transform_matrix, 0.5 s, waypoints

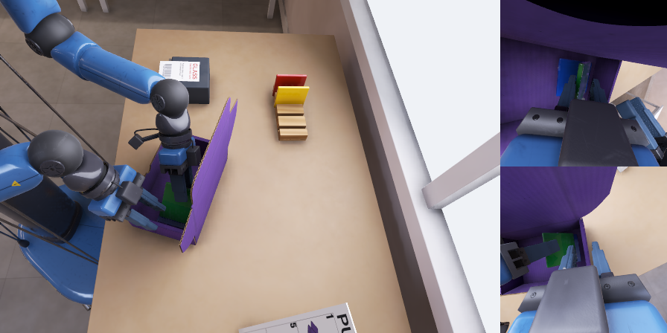R 411 -127 127, 57 -8 -82, -14 -99 0, 32. L 451 -43 75, 18 -55 -82, -12 -84 54, 30. Base. Camera 586 -327 769, 1 48 -88, 99 13 8
right matrix: 0.811 -0.143 0.567 0.411 -0.116 -0.990 -0.085 -0.127 0.573 0.003 -0.819 0.127; gripper: 0.032
left matrix: 0.977 -0.117 0.177 0.451 -0.001 -0.837 -0.548 -0.043 0.212 0.535 -0.818 0.075; gripper: 0.030
base: 0.000 0.000 0.000

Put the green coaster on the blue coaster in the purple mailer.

left matrix: 0.977 -0.117 0.179 0.452 -0.002 -0.840 -0.543 -0.029 0.214 0.530 -0.820 0.066; gripper: 0.074
